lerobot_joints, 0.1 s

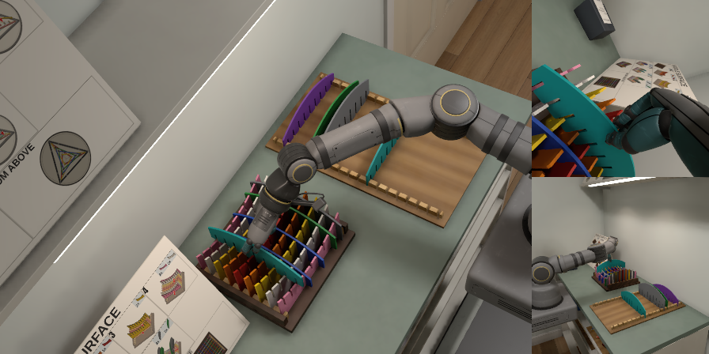R joints 10 79 82 67 -60 43 -49, 564 351 147, 30 11 -95, -2 99 11, 0, tips 13 32 104, 17 44 106, 3 45 105. Torso joints 581. Base. Camera 9 821 1453, 40 -39 -83, -82 -55 -14
{"j1.pos": 10.4, "j2.pos": 79.2, "j3.pos": 81.9, "j4.pos": 66.9, "j5.pos": -59.8, "j6.pos": 43.3, "j7.pos": -48.8, "grip.pos": 0, "thumb_x.pos": 12.7, "thumb_y.pos": 32.1, "thumb_z.pos": 104.4, "index_x.pos": 17.3, "index_y.pos": 43.9, "index_z.pos": 105.7, "middle_x.pos": 3.1, "middle_y.pos": 44.8, "middle_z.pos": 104.8, "t1.pos": 580.8, "forward.pos": 0.0, "left.pos": 0.0, "turn_left.pos": 0.0}

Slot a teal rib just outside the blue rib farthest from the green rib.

{"j1.pos": 10.2, "j2.pos": 79.4, "j3.pos": 81.8, "j4.pos": 66.8, "j5.pos": -59.8, "j6.pos": 43.1, "j7.pos": -48.9, "grip.pos": 0, "thumb_x.pos": 14.0, "thumb_y.pos": 42.9, "thumb_z.pos": 100.5, "index_x.pos": 16.8, "index_y.pos": 36.8, "index_z.pos": 102.9, "middle_x.pos": 3.5, "middle_y.pos": 41.8, "middle_z.pos": 103.4, "t1.pos": 580.8, "forward.pos": 0.0, "left.pos": -0.2, "turn_left.pos": 0.0}
